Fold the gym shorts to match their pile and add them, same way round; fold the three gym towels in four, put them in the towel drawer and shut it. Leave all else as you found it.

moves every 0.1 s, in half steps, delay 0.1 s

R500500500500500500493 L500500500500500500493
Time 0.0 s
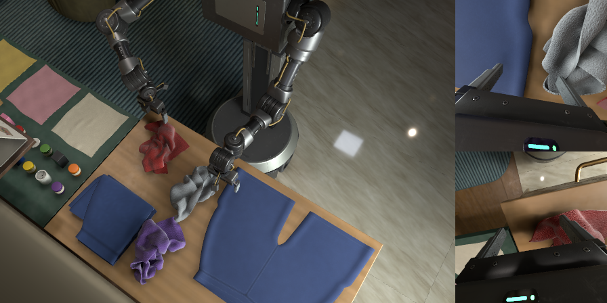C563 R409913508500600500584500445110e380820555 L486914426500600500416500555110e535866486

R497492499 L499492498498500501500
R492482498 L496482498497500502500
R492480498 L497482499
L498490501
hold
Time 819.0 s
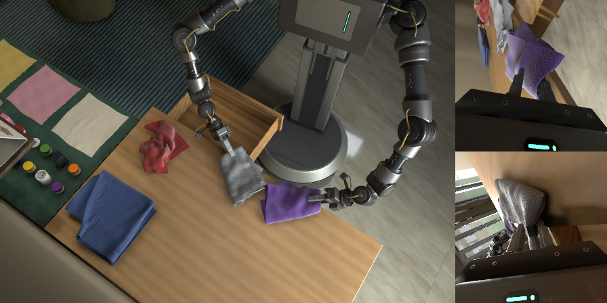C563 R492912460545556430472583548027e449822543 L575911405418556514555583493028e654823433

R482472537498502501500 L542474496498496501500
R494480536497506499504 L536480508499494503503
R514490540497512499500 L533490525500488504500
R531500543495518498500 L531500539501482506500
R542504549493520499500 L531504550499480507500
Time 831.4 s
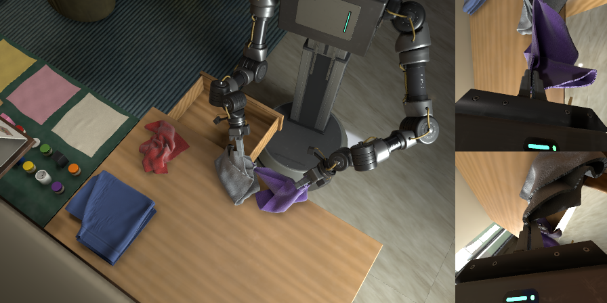C563 R503882441512575434520563575004e501864538 L556884409436576487562560550004e657833440

R473470528503486488500e357444519 L520452480504512505500
R467446519500484489500e389438502 L527440472506514504500
R466440513500484491500e401434499 L531440471508516503500
R466438511500484491500e406430501 L528438470508514503500
R463438510500486491500e414428504 L524438471506514504500
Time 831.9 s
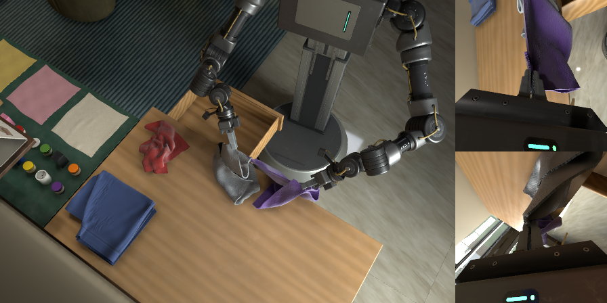C563 R496870446528573438516560578004e471849541 L561870403432573501566560545004e660823434

R460436514499488494500e422426507 L525438473505512502500
R461434515500488496500e426424507 L529436472504510500500
R459434516502492499500e431420507 L534436469504506498500e505442478
R455434516504496500500e433416508 L537434466503502497500e513430476
R453434517505498502500e437412511 L540432462499500494500e519420478
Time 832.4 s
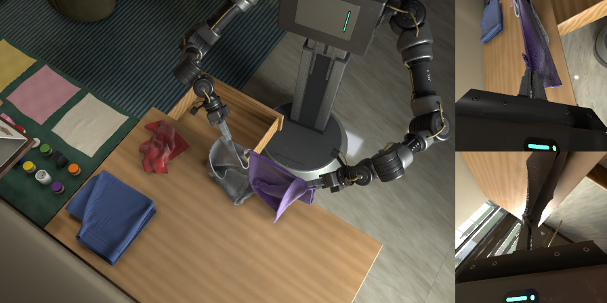C563 R492855447540569440512561578004e455831541 L562854400429569514567561541004e658811429

R452432520505500502500e441410511 L543432463499500492500e517422484
R478428510501494497500e460422503 L515430484502506499500e501434487
R486438504501494497500e471434498 L508438490504504500500e497442488
R491452500501496497500e479450498 L503452492503504501500e499452492
R495464498e486462498 L502464495503504501500e497464497
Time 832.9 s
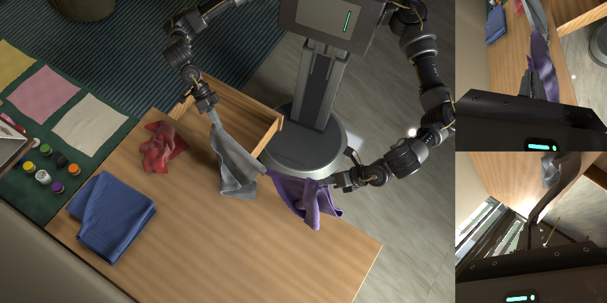C563 R484838450542570443510559580003e445813543 L568838394431570516570559541004e660794425

R496480500499498498500 L501480497e497480499
R498490501 L500490500
hold
hold
hold
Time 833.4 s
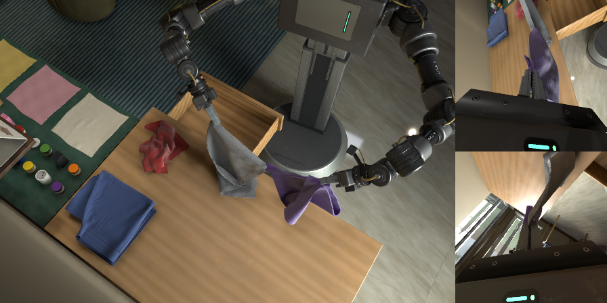C563 R483834450544570443510559580003e444810543 L569834394431570518570559541004e659791425

hold
hold
hold
hold
hold
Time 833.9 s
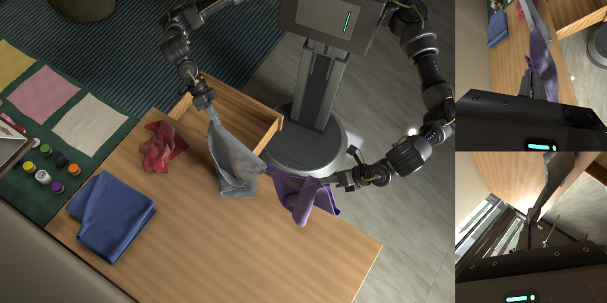C563 R483834450544569443510559580003e444810543 L569834393431570518570559540004e659791425

hold
hold
hold
hold
hold
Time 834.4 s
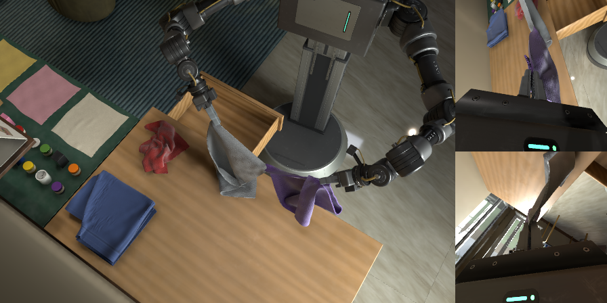C563 R483834450544570443510559580003e444810543 L569834393431570518570559541004e659791425

hold
hold
hold
hold
hold
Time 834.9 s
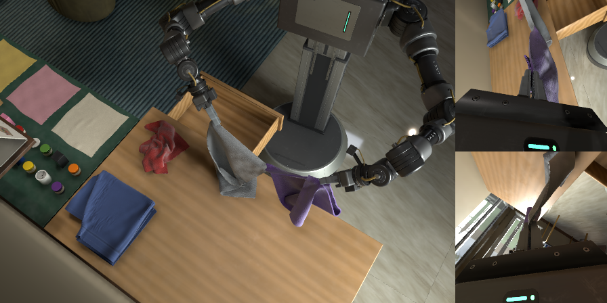C563 R483834450544570443510559580003e444810543 L569834393431570518570559541004e659791425

hold
hold
hold
hold
hold
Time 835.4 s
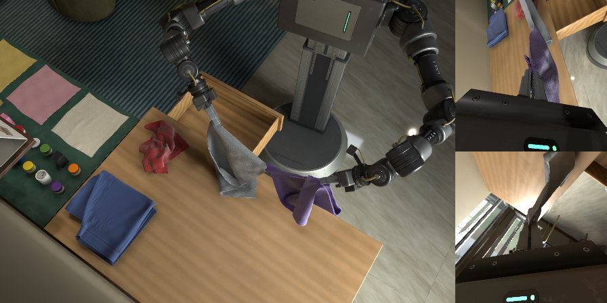C563 R483834450544570443510559580003e444810543 L569834393431570518570559541004e659791425

hold
hold
hold
hold
hold
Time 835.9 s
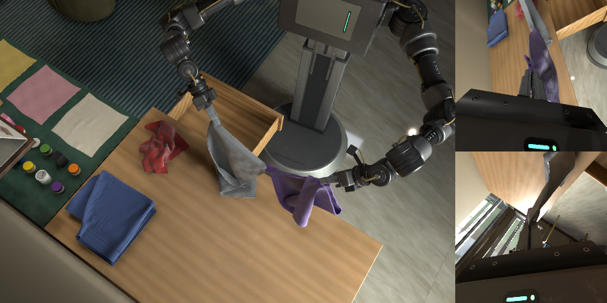C563 R483834450544570443510559580003e444810543 L569834393431570518570559541004e659791425

hold
hold
hold
hold
R498502495 L496508491
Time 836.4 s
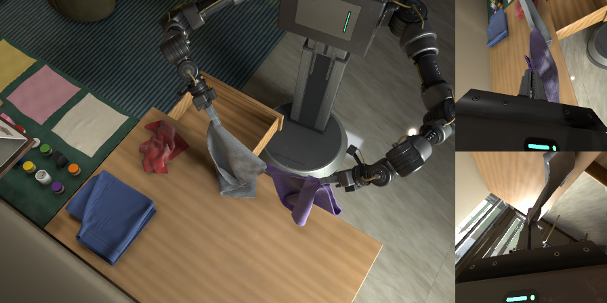C563 R483834450544570443510559580003e444810543 L569834393431570518570559541004e659791425

R494504487e498486495 L488516479499502503500
R489506481e496478491 L479528468
R485508476e496476491 L474538461499504503500
R486516473e498480490 L473548460499504503500
R487518475500500500500 L474552461497504503500
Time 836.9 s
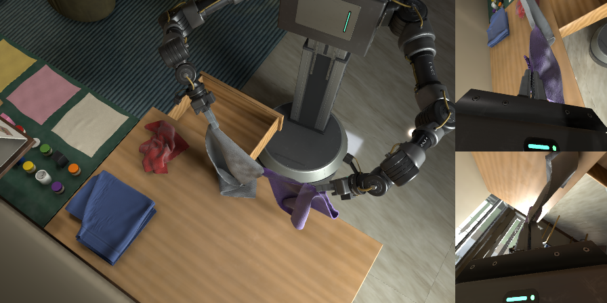C563 R481837444544570443510559580003e443806541 L563842386430568520570560539004e646791424

R488520479 L482556469497504503500
R492522482 L488558479498504505500
R494526483 L495562489496506506500
R498530486 L499566498493506508500
R500534489 L502570499491506509500
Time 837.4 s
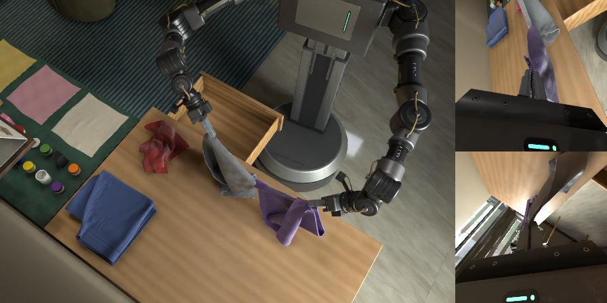C563 R478842440544570443510559580003e445808538 L560856381428566522569564534004e631795425

R500538491 L504574498492506510500
R501538493 L502570499492508510500
R501540497 L502568504491510509500
R503540501 L508564512491514509500
R507542506e509530505 L514564520491516509500
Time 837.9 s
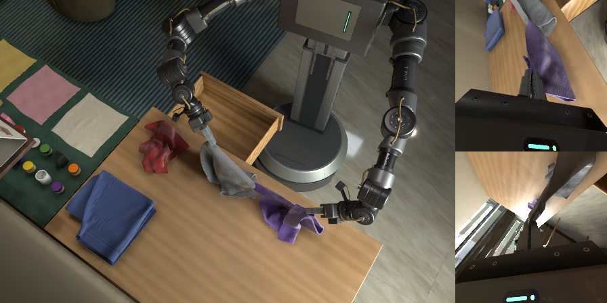C563 R479854438544570443510559580003e447813538 L561877382424561524565572522004e626807429

R510538508 L520562526491516509500
R513540509 L525564530491518509500
R511540510 L526562534491518509500
R511540510 L523560536490516507500
R510540513 L525560535488516503500
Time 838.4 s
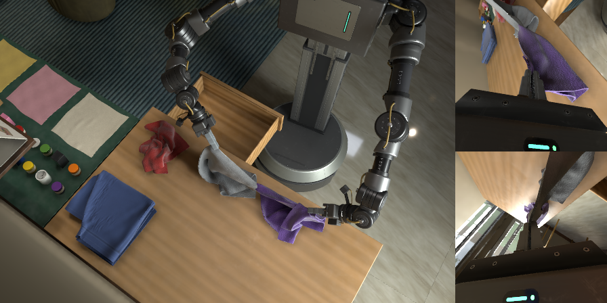C563 R481863440544570443510559580003e449820540 L566891389424557530562578508004e628819432

R513538514 L526560534486516502500
R516538515 L527560536485514500500
R516540515 L525558535484514498500
R514540511 L521554532483514497500
R513542509 L515550528484512494500
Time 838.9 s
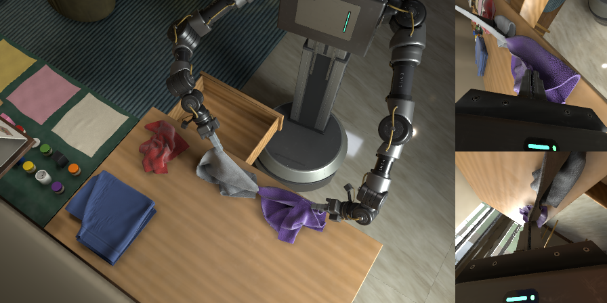C563 R485875443544570443510559580003e451826544 L573908399428562532562578488004e635825434

R511534506 L505540522487506495500
R511528504 L500530515489504494500
R506514499 L501516508492502497500
hold
hold
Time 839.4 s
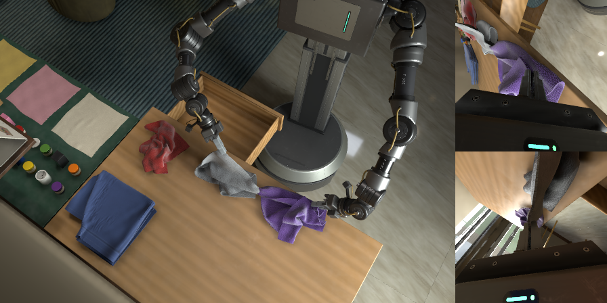C563 R487881444544570443510559580003e452829545 L574915402431566529563575479004e639826435

hold
hold
hold
hold
hold
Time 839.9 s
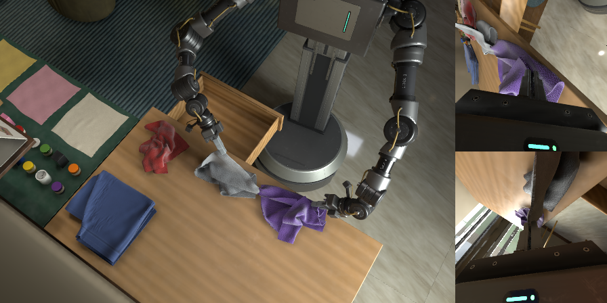C563 R487881444544570443510559580003e452829545 L574915402431566529563575480004e638826435

hold
L498500501500500500511
L496498502
L496496502
L496494502
hold
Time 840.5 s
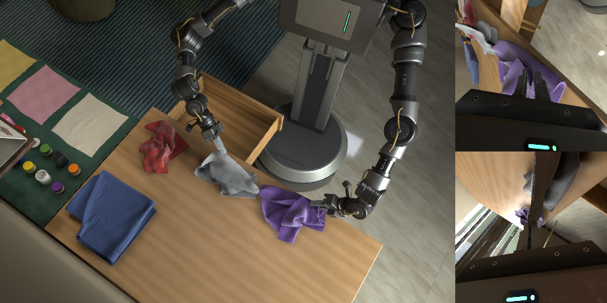C563 R487881444544570443510559580003e452829545 L573914403431566529563575480015e639826434

hold
hold
L500498500
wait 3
L504498498
L505496498
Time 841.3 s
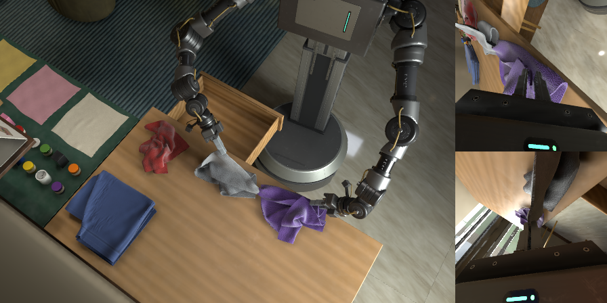C563 R487881444544570443510559580003e452829545 L573914402431566529563575480015e639825434

L507494497
L506494499
L504494500
hold
hold
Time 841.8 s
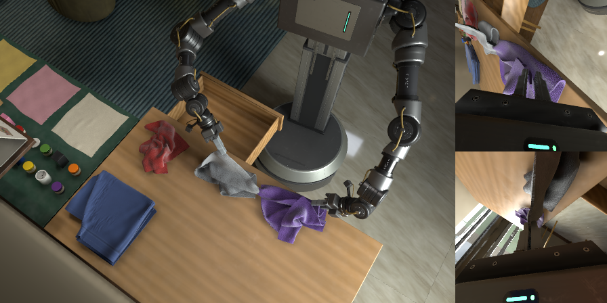C563 R487881444544570443510559580003e452829545 L575912402431566529563575480015e641824434

hold
hold
L501500502
L502500504500500500485
L502500504
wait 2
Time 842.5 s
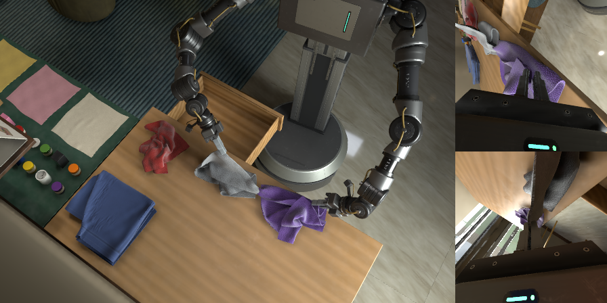C563 R487881444544570443510559580003e452829545 L575912403431566529563575480003e642824433

hold
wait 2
R499498503 L499488498501498497500
R499494503 L498474495503496497500
R496488502 L494458487506492495500
R496484502 L493450485508490494500
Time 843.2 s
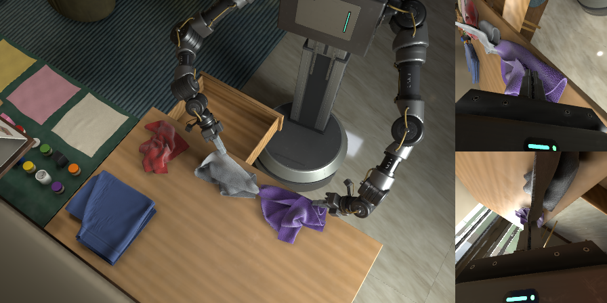C563 R487880444544570443510559580003e452829545 L574909402432567529565574482003e644821432

R495478504 L492438482509486491500
R495474504 L490432483511486491500
R495470502 L487428482513484494500
R495468502 L485426481516484497500
R495464502 L486428480518484496500
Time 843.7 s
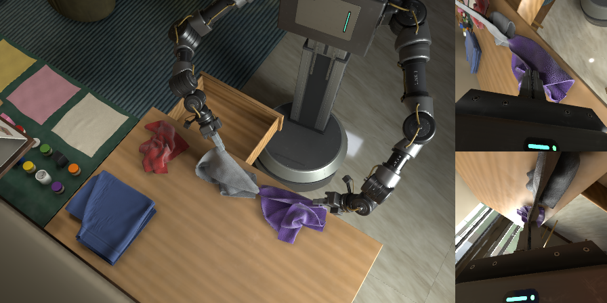C563 R485874445544570443510559580003e450825545 L572892397432569527571571498003e648810428

R495460502 L486428480518484496500
R493456503 L486428484518482496500
R493454503 L488428488518482496500
R494454505500498500500 L492426488514486498500
R493452503 L494426492510488498500
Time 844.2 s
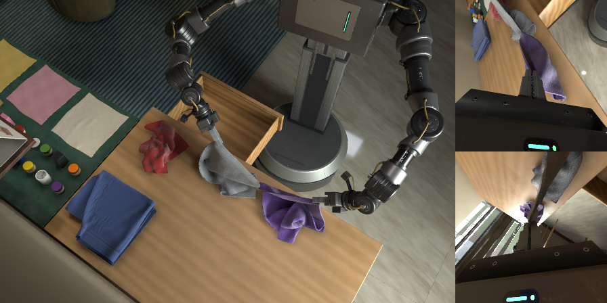C563 R484863446544570443510559580003e447820545 L568873393431567527572567519003e649801426

R493450503497496499500 L497428493506490499500
R492446501497496499500 L497426493504490500500
R493442503497494499500 L499424494505490498500
R491440504496496500500 L501424493505490498500
R491440504496496500500 L500426496504492498500
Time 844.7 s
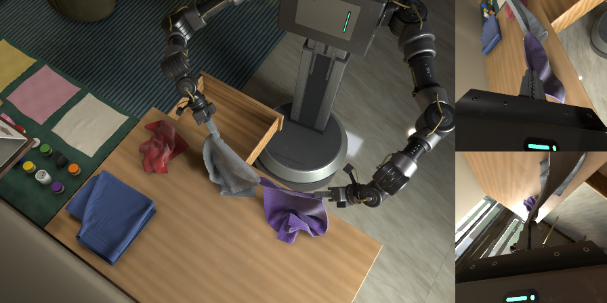C563 R481848447546568443507561579003e444813545 L567852390429567524570564530003e655793424

R491438504497496499500 L500424496504492498500
R493436503497496499500 L501424497504492498500
R495438504e488460499 L502424499504494498500
R497436503e487450499 L504426498
R495434504e485440500 L504424498
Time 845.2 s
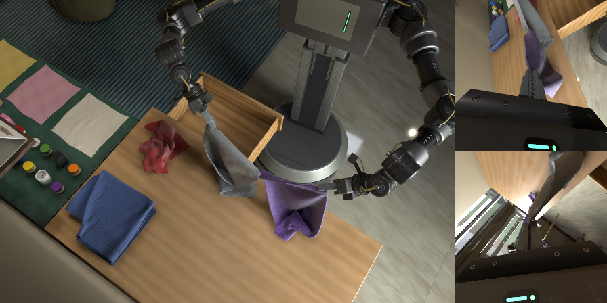C563 R480833447548567443506563578003e441803545 L568835390429567521569562536003e658783424

R495434504e486440504 L504426498
R495432504e490446498 L504424498
R495430504e492444497 L505424498
R495430504e494444496 L505426498
R495426502e495438498 L504426498
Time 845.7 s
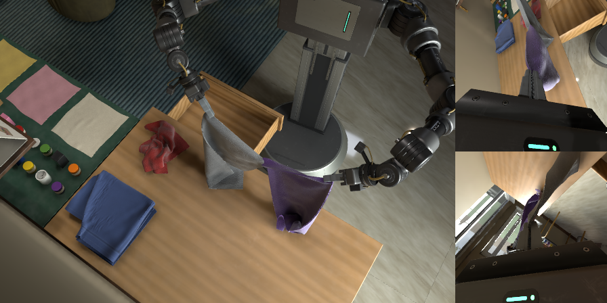C563 R478815448548567443506563578003e439789545 L569815389429567521569562536003e657771425

R496428502e496436500 L504426498
R497430503e499438503 L504432498
R497436503e500446500 L504436498e493450510
R499452503e504462498 L504454498e500458509
R500464500e502468499 L504464498e501468508
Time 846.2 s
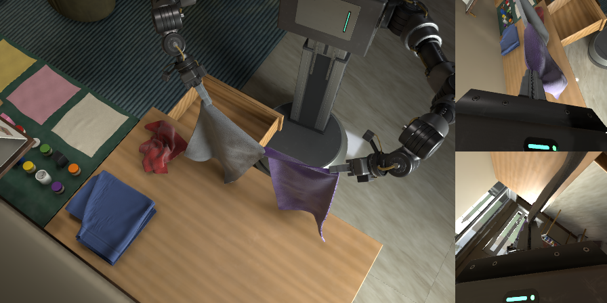C563 R477798449548566443506563578003e438774545 L570798388429567521569562536003e655759426

R500482500 L502482499
hold
R500498500
hold
hold
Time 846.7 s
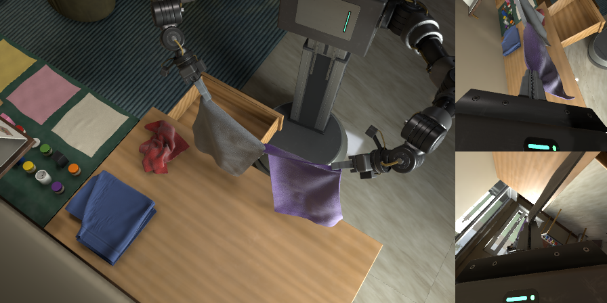C563 R477795449548567443506563578003e439772545 L570794388429567521570562536003e654757427

hold
hold
R501498502 L503500501
L502500499
hold
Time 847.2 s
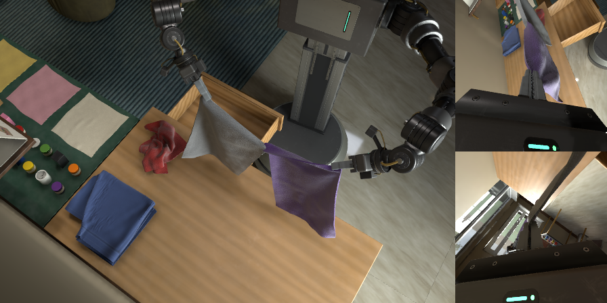C563 R478794449548567443506563578003e439772545 L570794388429567521570562536003e654757427

hold
hold
hold
hold
hold
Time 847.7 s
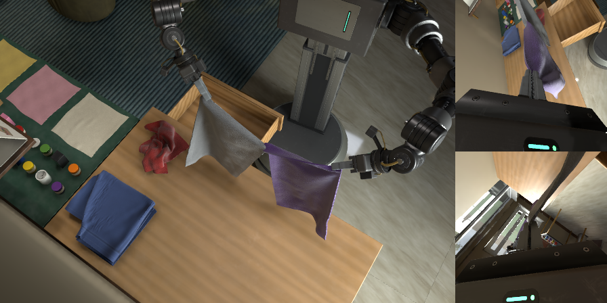C563 R478794449548567443506563578003e439772545 L570794388429567521570562536003e654757427

hold
hold
hold
hold
hold
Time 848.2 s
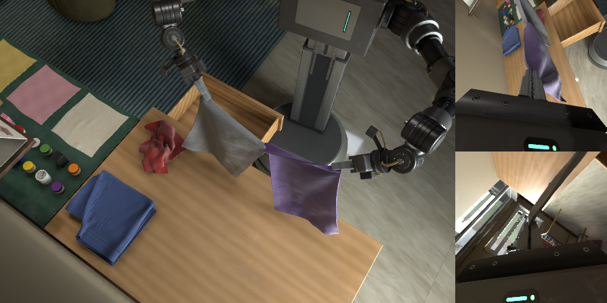C563 R478794449548567443506563578003e439772545 L570794388429567521570562536003e654757427

hold
hold
hold
hold
hold
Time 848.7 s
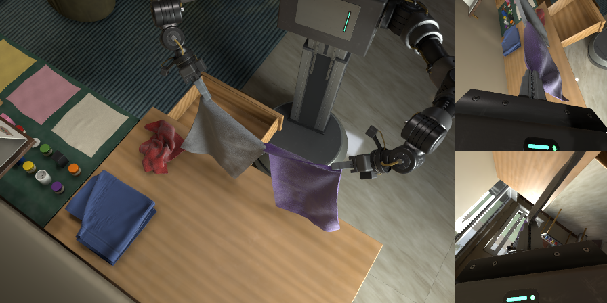C563 R478794449548567443506563578003e439772545 L570794388429567521570562536003e654757427

hold
hold
hold
hold
hold
